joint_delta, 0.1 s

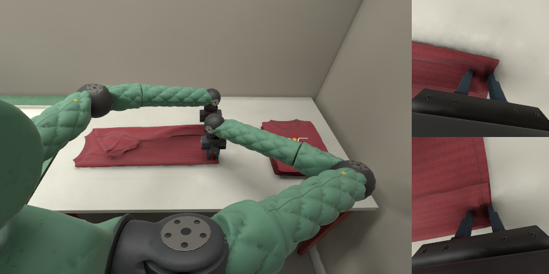R joints 60 62 -78 117 -109 83 52, 645 -330 817, 0 0 -100, 5 -100 0, 34. L joints 85 -11 -109 54 96 -72 -112, 833 -322 817, 0 0 -100, 4 -100 0, 34. Torso joints 685. Base. Camera -12 -269 1625, 70 -3 -72, -2 -100 2

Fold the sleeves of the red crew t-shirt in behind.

R499499500498501498499497 L498499499496500499498497 B500500500
